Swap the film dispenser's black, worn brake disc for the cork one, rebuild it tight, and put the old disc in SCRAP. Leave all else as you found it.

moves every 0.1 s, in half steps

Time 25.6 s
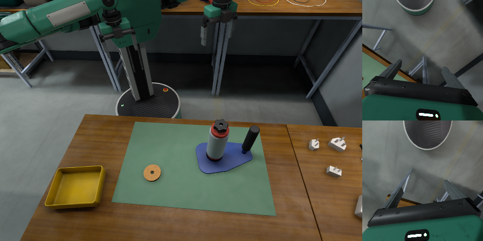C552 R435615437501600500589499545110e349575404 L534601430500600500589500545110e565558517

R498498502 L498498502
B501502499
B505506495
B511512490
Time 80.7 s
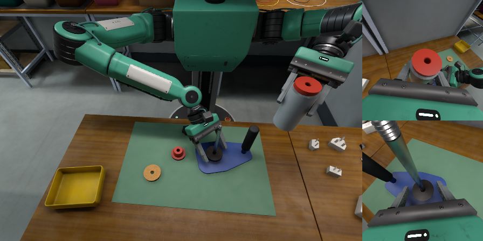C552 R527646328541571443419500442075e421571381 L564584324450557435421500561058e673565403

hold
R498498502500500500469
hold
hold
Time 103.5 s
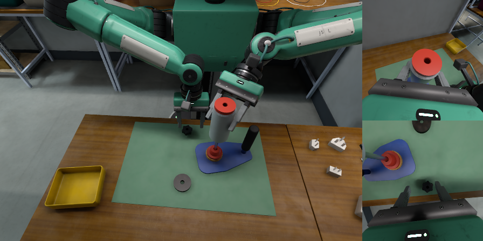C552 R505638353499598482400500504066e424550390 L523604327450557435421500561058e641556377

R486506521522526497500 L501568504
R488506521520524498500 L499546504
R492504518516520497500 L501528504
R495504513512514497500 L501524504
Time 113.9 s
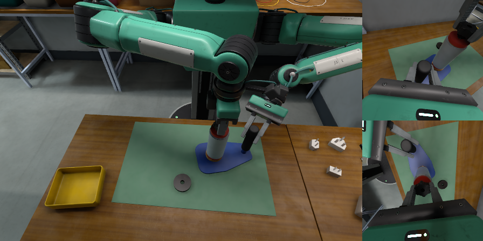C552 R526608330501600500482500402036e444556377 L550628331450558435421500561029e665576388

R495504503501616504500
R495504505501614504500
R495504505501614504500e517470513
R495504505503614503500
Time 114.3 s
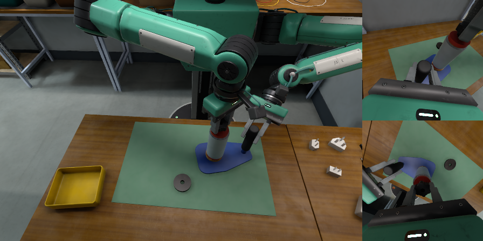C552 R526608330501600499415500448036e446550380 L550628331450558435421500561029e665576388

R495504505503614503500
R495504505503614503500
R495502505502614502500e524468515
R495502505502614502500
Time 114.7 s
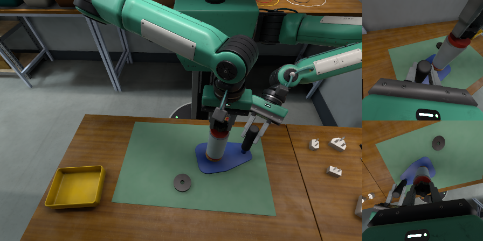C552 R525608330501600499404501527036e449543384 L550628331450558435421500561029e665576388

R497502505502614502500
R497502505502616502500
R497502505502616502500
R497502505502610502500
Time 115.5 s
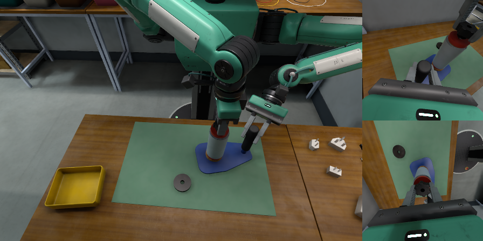C552 R525608330500600499503501600036e459530392 L550628331450558435421500561029e665576388

R497502503502516502500
hold
hold
R499498504500492500500
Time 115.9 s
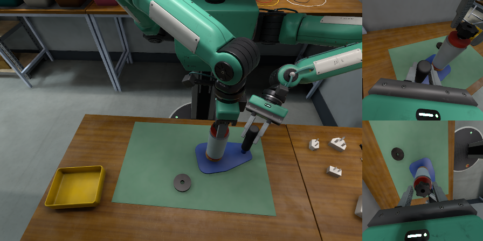C552 R525609330500600500507500600052e460530392 L550628331450558435421500561029e665576388

R499498504500454498500
R498498502500414498500
R497498503500394500500
R498498502500388500500
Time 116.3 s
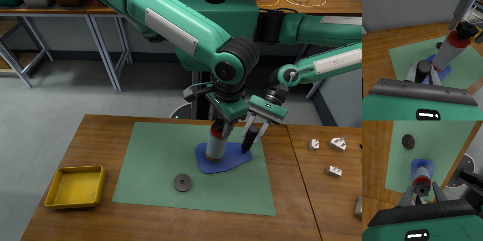C552 R525608330500600500447500585052e455535389 L550628331450558435421500561029e665576388

R498498502502386500500
R498498502502388498500e480536476
R498500502500386498500
R498500502500386498500
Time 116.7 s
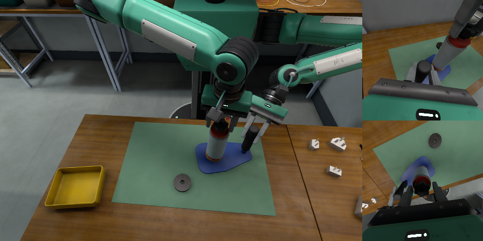C552 R525609330500600500402500517052e450542384 L550628331450558435421500561029e665576388

R498498502500388500500
R498498502500388500500
R501498504502388500500e492532483
R498498502502388500500
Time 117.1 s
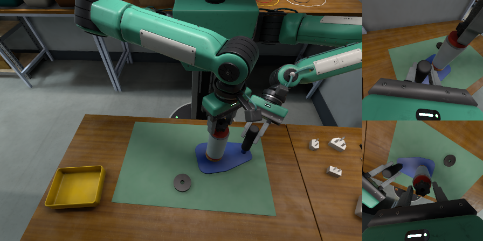C552 R525609330499600500421500439052e447549380 L550628331450558435421500561029e665576388

R498498502500386498500
R498500502500386498500e493532485
R498500502502388500500
R498498502502388500500
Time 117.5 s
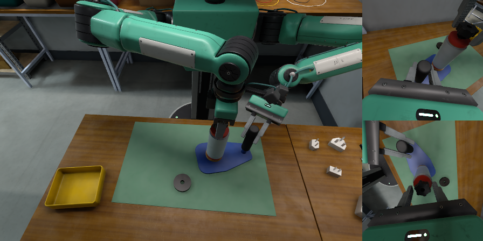C552 R525609330500600500493500400052e445556377 L550628331450558435421500561029e665576388

R500498502502388498500e497528486
R498498502500388498500
R498498502500386500500
R498498502500386500500
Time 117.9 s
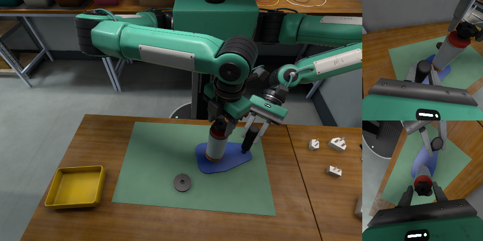C552 R525609330500600500569500428052e444561375 L550628331450558435421500561029e665576388

R498500502500388500500e500524490
R498498502500388500500
R498498502502386500500
R498498502502390500500
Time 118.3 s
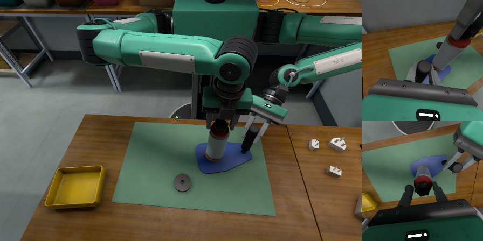C552 R525609330500600500600500503052e443567373 L550628331450558435421500561029e665576388

R498500502502408500500e503518493
R498498502500432500500
R499498504500464500500
R499498504500488500500
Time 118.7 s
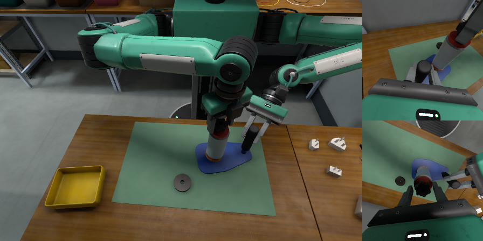C552 R525609330500600500590500543052e444569372 L550628331450558435421500561029e665576388

hold
R498498502500500500471
hold
hold
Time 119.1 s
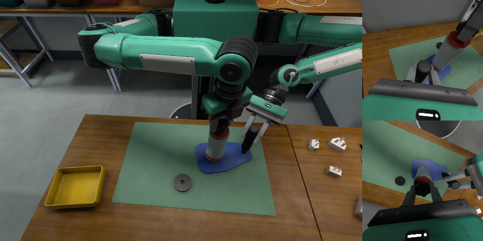C552 R525609330500600500590500543037e444569372 L550628331450558435421500561029e665576388

hold
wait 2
R498498502498534500500
R498498502498570500500
R498498502498594500500e501482506
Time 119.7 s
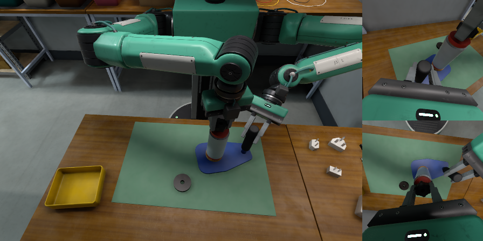C552 R525609330500600500599500511036e444568372 L550628331450558435421500561029e665576388

R498498500498606500500
R496498501498612500500
R496498501498614500500
R496498501498614502500e504474509
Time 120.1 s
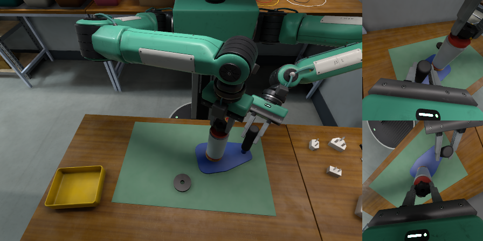C552 R526609330501600501576500435036e443564374 L550628331450558435421500561029e665576388

R496498501498614502500
R497498503498612502500
R495498503498614502500
R495498503499614504500e511470512
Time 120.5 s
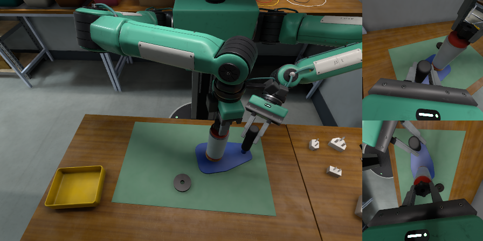C552 R526609330501600500502500400036e444559376 L550628331450558435421500561029e665576388

R495498503499612504500
R495498503499614504500
R495498503499612504500
R495498505499612504500e515468513
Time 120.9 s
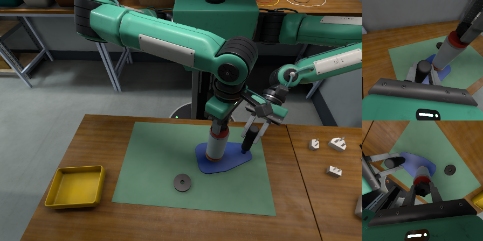C552 R526609330501600500427501431036e445553379 L550628331450558435421500561029e665576388

R495498505501614504500
R495498505501612504500
R495498505501612504500e522466516
R495498505501612504500
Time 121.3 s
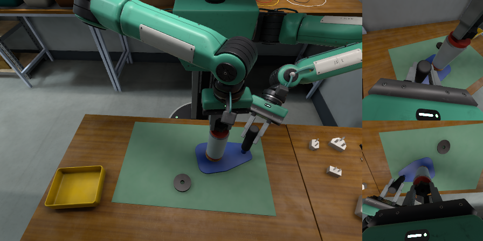C552 R525609330501600500400502508036e448546382 L550628331450558435421500561029e665576388

R495498505501612504500
R497498505501614504500
R497498505503614503500
R497498505503612503500e535466519
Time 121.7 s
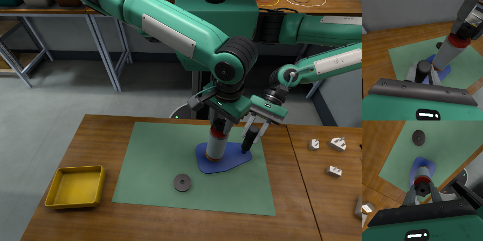C552 R525609330501600499439502579036e451539387 L550628331450558435421500561029e665576388

R497498505503610503500
R497498505503594503500
R497498505502574502500
R497498503502550502500
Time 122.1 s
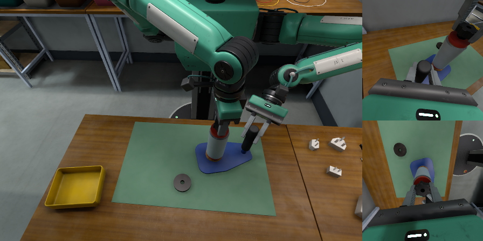C552 R525609330501600499498501600036e457532391 L550628331450558435421500561029e665576388

R497498503502530502517
R497498503502514502500
hold
hold
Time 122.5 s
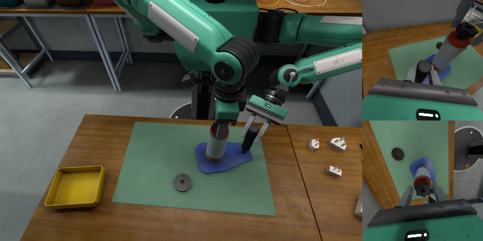C552 R525609330500600500508500600053e458531392 L550628331450558435421500561029e665576388

R499498504500492500500
R499498504500454498500
R498498502500414498500
R498500500502392500500
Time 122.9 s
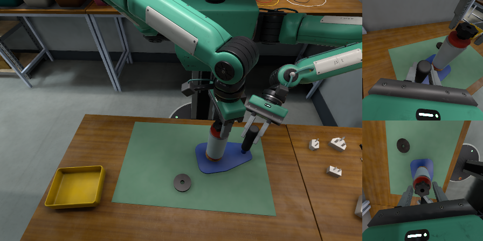C552 R525609330500600500466500594053e455534390 L550628331450558435421500561029e665576388

R498500502502388500500e480536474
R498498502500388500500
R498498502500388498500
R498498502500386498500
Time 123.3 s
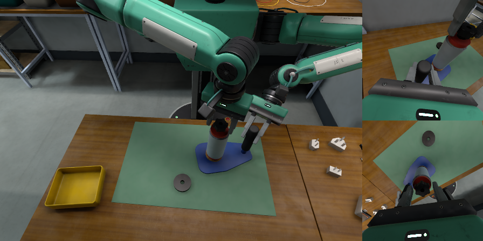C552 R525609330500600500407500537053e451541385 L550628331450558435421500561029e665576388

R498500502500388500500
R499498504500388500500e490534482
R501498504502386500500
R498498502502386498500
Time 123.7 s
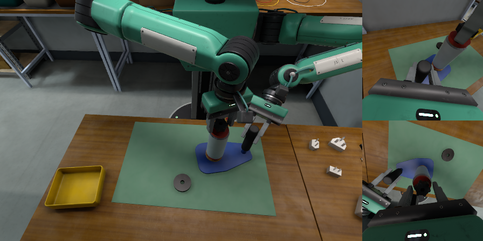C552 R525609330499600500410500456053e447548381 L550628331450558435421500561029e665576388

R498500500502388498500e490532484
R498498502500388498500
R499498504500388500500
R498500502500388500500
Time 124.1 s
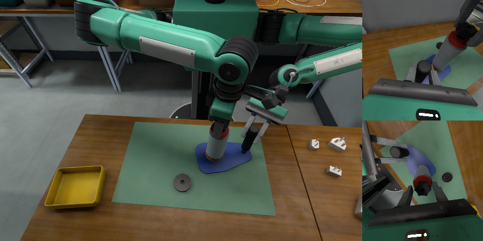C552 R525609330500600500472500404053e445555378 L550628331450558435421500561029e665576388

R498500502502388500500e497528486
R498498502502386500500
R498498502500386500500
R498500502500388498500
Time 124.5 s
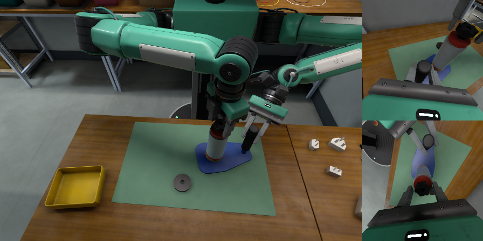C552 R525609330500600500553500415053e444561375 L550628331450558435421500561029e665576388

R498498502502386500500e500526490
R498498502502388500500
R498498502500388500500
R498500502500388500500e500522492
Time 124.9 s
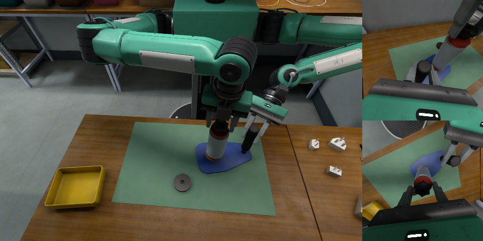C552 R525609330500600500598500482053e443566373 L550628331450558435421500561029e665576388

R498498502500392500500
R500498502502408500500
R498498502502430500500
R498498502500462500500
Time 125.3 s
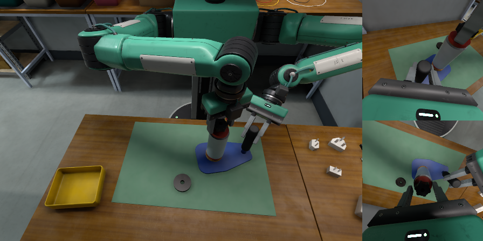C552 R525609330500600500591500541053e444570372 L550628331450558435421500561029e665576388

hold
hold
R498498502500500500471
hold
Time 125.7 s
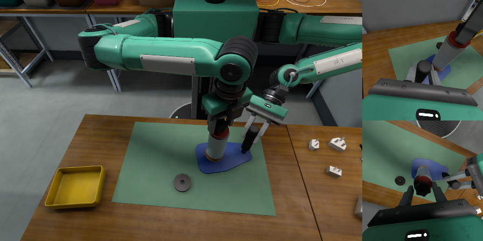C552 R525609330500600500590500543050e444570372 L550628331450558435421500561029e665576388

hold
hold
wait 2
R497500503500534500500
R497500503500570500500e501488504
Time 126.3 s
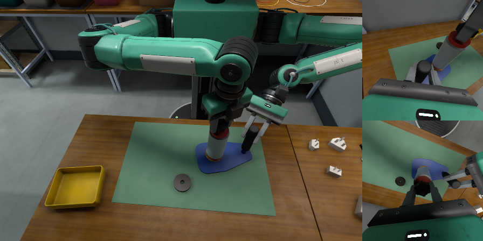C552 R525609330500600500591500541037e444570372 L550628331450558435421500561029e665576388

R497500503498594500500
R497500503498608500500
R497500503498612500500
R497500503498614500500e504476507
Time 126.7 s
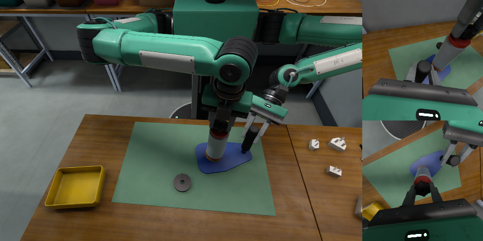C552 R525609330500600500592500461037e444566373 L550628331450558435421500561029e665576388

R497500503498612500500
R497500503498612502500
R497500503498612502500
R497500503498612502500e508472510
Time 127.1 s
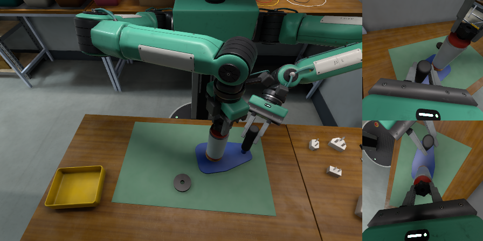C552 R525609330501600500533500406037e444561375 L550628331450558435421500561029e665576388

R497500503498614502500
R497500503499614504500
R497500503499614504500
R497500503499612504500e515470511
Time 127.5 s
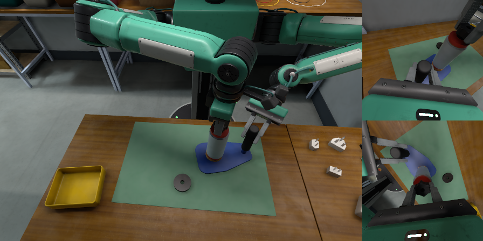C552 R525609330501600500452501412037e445555378 L550628331450558435421500561029e665576388

R497500503499612504500
R497498503499614504500
R497498503501614504500e519468514
R497498503501614504500
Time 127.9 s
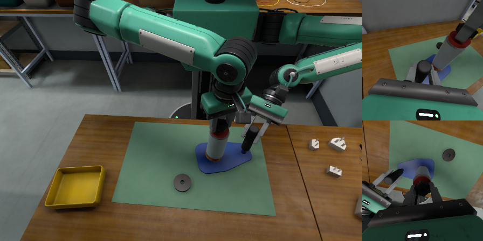C552 R525609330502600500403501477037e447548381 L550628331450558435421500561029e665576388

R497498503501614504500
R497498503501612504500
R497498503501614504500
R495498503503612503500e532466518
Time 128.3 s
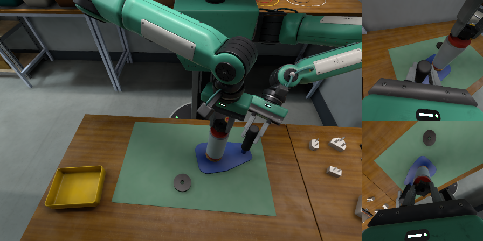C552 R526609330502600499417502556037e450541385 L550628331450558435421500561029e665576388

R495498503503614503500
R495498503503610503500
R495498503503594503500
R495498503503574503500
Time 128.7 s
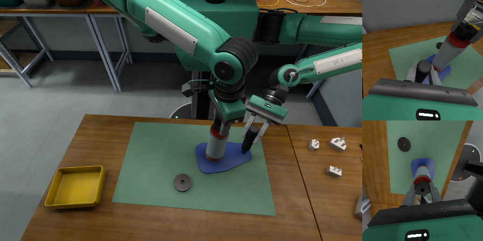C552 R526609330501600499481502598037e455534390 L550628331450558435421500561029e665576388

R495498503503550503500
R495498503502532502516
R495498503502516502500
hold
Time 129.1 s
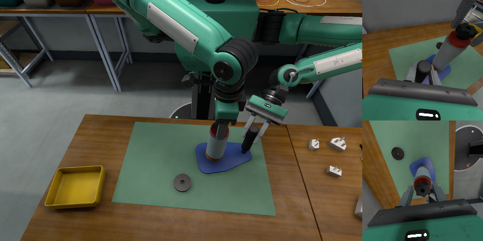C552 R525609330501600499508501600053e457531392 L550628331450558435421500561029e665576388

hold
R501498504502492500500
R501498504502454500500
R498500502500412500500
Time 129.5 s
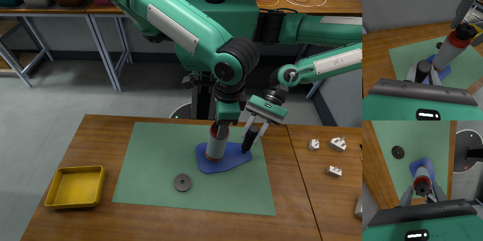C552 R525609330500600500495500600053e457533390 L550628331450558435421500561029e665576388

R496500501500392498500
R498498502500386498500e477536476
R498498502500386500500
R499498504500388500500
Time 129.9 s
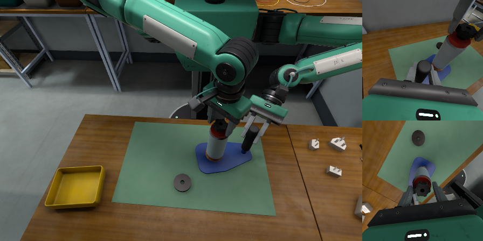C552 R525609330500600500423500564053e451540386 L550628331450558435421500561029e665576388

R498498502502388500500
R498500502502388498500e485534479
R498500502500386498500
R498498502500386498500
